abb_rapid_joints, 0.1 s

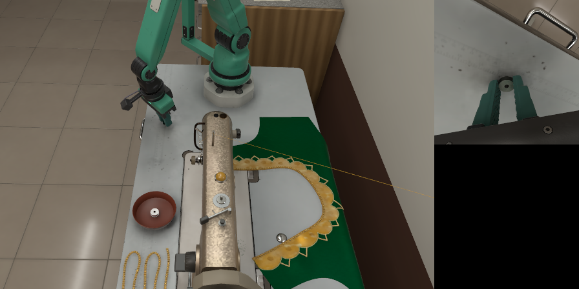R joints 5 20 135 39 -1, 259 -23 19, -24 2 -97, -7 -100 0, 19. Camera 777 655 832, -51 -45 -74, -70 71 4
MoveAbsJ [5.1,19.9,135.3,38.5,-1.2], vmax, fine, tool0;
g_MoveTo 18.9;

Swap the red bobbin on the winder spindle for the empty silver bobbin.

MoveAbsJ [5.1,20.6,135.3,37.4,-0.9], vmax, fine, tool0;
g_MoveTo 33.9;
